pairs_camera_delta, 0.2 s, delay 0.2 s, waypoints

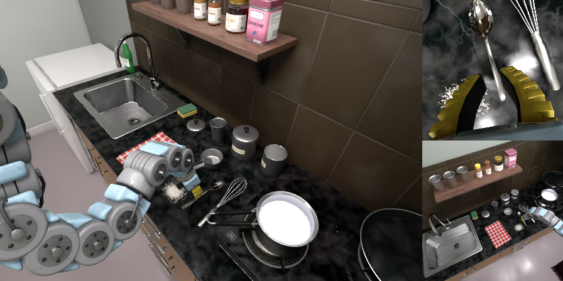R -58 185 875, 20 61 77, 59 55 -59, 25. Base. Camera 1633, 2 -74 -67

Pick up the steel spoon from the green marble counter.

position x=+13 y=+8 z=+19 rotation rx=-0.5 ry=-0.5 rz=+0.5 grip=-1
